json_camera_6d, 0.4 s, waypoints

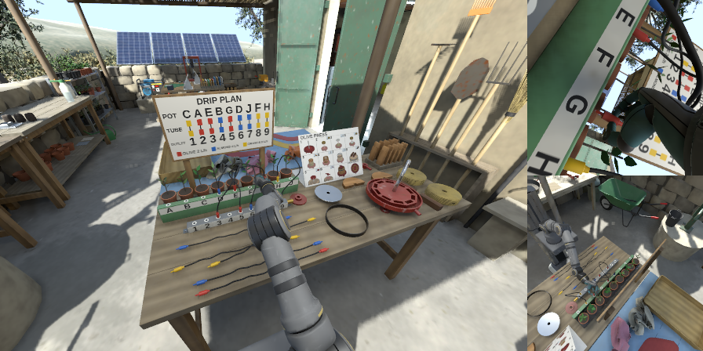R 4 11 948, 33 -30 90, -90 -39 21, 2, tips 14 27 90, 16 47 92, 5 38 53. Base. Head -20 34. Camera 1513, 0 -82 -57
{"arm": {"position": [0.004, 0.011, 0.948], "rotation": [-0.285, 0.874, 0.393, -0.899, -0.386, 0.206], "gripper": 0.002, "thumb": [0.014, 0.027, 0.090], "index": [0.016, 0.047, 0.092], "middle": [0.005, 0.038, 0.053]}, "base": [0.000, 0.000, 0.000], "head": [-0.346, 0.601]}

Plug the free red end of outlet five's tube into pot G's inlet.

{"arm": {"position": [0.004, 0.021, 0.954], "rotation": [-0.300, 0.874, 0.382, -0.897, -0.395, 0.200], "gripper": 0.000, "thumb": [0.016, 0.037, 0.086], "index": [0.017, 0.039, 0.087], "middle": [0.005, 0.038, 0.052]}, "base": [0.000, 0.000, 0.000], "head": [-0.346, 0.601]}
